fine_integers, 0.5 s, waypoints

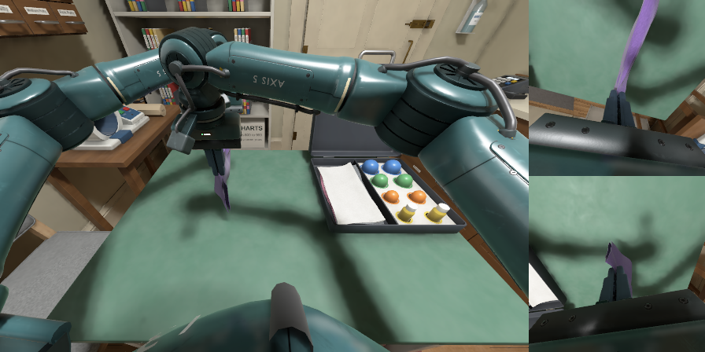R 412 139 175, 13 3 -99, -16 99 1, 2. L 587 168 172, 13 2 -99, -17 99 -1, 2. Base. Head 6 40. Camera 113 9 416, 76 7 -64, 10 -100 0
41203,13896,17480,-2464,30027,278,222,58735,16823,17235,-2580,29970,73,219,0,0,0,982,7013

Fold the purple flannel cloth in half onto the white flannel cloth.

41185,13841,17425,-2316,30180,274,276,58821,16782,17161,-2408,30044,69,138,957,-7962,-285,979,7024
